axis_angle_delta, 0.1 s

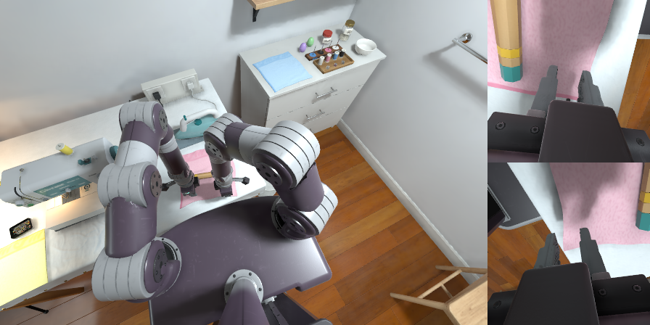R 301 -41 54, 0 -1 -100, 99 -15 0, 30. L 354 107 54, -1 0 -100, -99 15 1, 30. Base. Camera 2 -20 924, 42 -15 -89, -32 -95 0

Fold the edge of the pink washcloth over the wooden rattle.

right position: 0.2 0.8 -0.3; rotation: 0.84 -0.55 -0.01 0.2
left position: -3.1 1.1 -0.5; rotation: 0.73 0.66 -0.19 0.2
base: 0.0 0.0 0.0
